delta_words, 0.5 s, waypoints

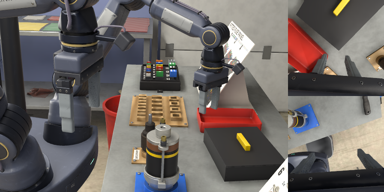R -109 305 704, 0 100 0, -27 0 -96, 110. L 207 481 1166, -1 100 1, -73 0 -68, 46. Base. Camera 596, 1 36 93, 100 -2 0

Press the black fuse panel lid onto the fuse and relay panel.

R right 0 L right 93 down 19 near 113 cw 36
